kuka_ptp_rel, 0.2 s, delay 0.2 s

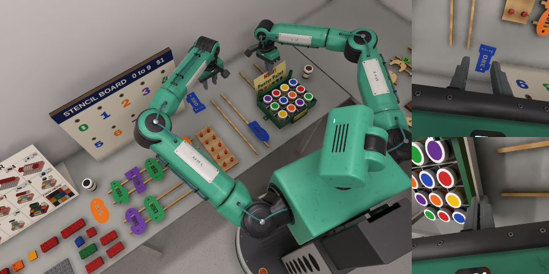R joints 97 24 -106 68 -69 98 122, 661 -177 115, -34 -6 -94, 92 16 -34, 2. L joints 115 28 -111 86 112 -83 -117, 644 135 235, 1 0 -100, -17 99 0, 34. Torso joints 569. Base. Camera -45 404 1221, 43 -14 -89, -42 -90 -7

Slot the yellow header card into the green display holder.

R: PTP_REL {A1 3.78, A2 2.46, A3 0.93, A4 5.92, A5 -1.49, A6 -1.46, A7 3.58}
R: GRIP(0.0)
